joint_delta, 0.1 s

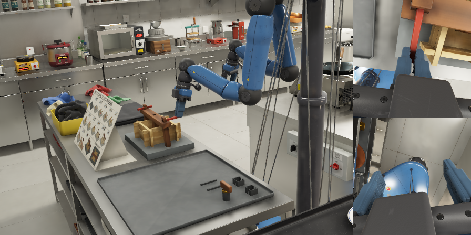R joints 20 -21 140 0 -104 -1, 324 -302 200, 24 -8 -97, -32 -95 0, 94. L joints -15 2 114 -13 -107 54, 458 163 175, 19 18 -97, 69 -72 0, 9. Torso joints 834. Base. Camera -110 1787 719, 32 -90 -31, -95 -31 -7

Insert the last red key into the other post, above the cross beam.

R496502499498499503500 L515508487502509487491 B500500500
